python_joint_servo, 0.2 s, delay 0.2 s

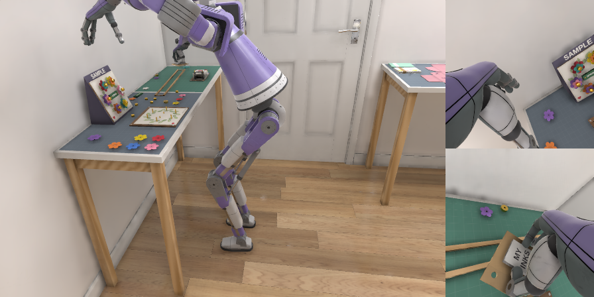R joints 116 99 -103 113 49 -57 69, 419 -512 894, 1 1 -100, 78 -63 0, 22, tips 17 21 106, 17 72 107, 7 45 62, -10 44 56. L joints 45 107 17 123 101 -78 37, 399 325 1180, 0 0 -100, -100 0 0, 96, tips 15 12 123, 21 -106 124, 4 -106 125, -13 -107 122. Torso joints 406. Base. Camera -210 1368 1346, 17 -86 -48, -98 -17 -5
right.servo_j([2.027, 1.722, -1.804, 1.979, 0.852, -0.999, 1.205])
right.gripper.move(0.022)
right.move_thumb(0.017, 0.021, 0.106)
right.move_index(0.017, 0.072, 0.107)
right.move_middle(0.007, 0.045, 0.062)
right.move_ring(-0.010, 0.044, 0.056)
left.servo_j([0.785, 1.866, 0.298, 2.145, 1.771, -1.366, 0.648])
left.gripper.move(0.096)
left.move_thumb(0.015, 0.012, 0.123)
left.move_index(0.021, -0.106, 0.124)
left.move_middle(0.004, -0.106, 0.125)
left.move_ring(-0.013, -0.107, 0.122)
torso.move(0.406)
base.move(0.000, 0.000, 0.000)

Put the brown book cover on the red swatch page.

right.servo_j([2.040, 1.779, -1.834, 2.083, 0.764, -1.218, 1.525])
right.gripper.move(0.007)
right.move_thumb(0.017, 0.027, 0.104)
right.move_index(0.018, 0.065, 0.105)
right.move_ring(-0.010, 0.044, 0.055)
left.servo_j([0.784, 1.866, 0.297, 2.145, 1.770, -1.365, 0.648])
